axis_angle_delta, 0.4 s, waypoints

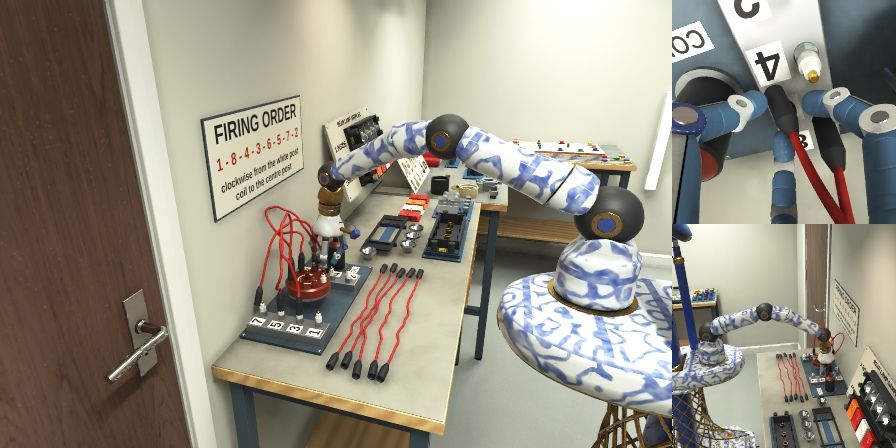R 687 -137 67, 10 0 -99, 73 68 8, 30, tips 0 -23 146, 20 12 146, -20 12 147. Base. Camera 271 894 623, 32 -87 -37, -94 -34 -3

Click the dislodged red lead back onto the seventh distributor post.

position: 0.0 0.0 0.0; gripper: 1.9; thumb: 0.0 0.6 0.0; index: -0.5 -0.4 0.0; middle: 0.6 -0.4 0.0
base: 0.0 0.0 0.0
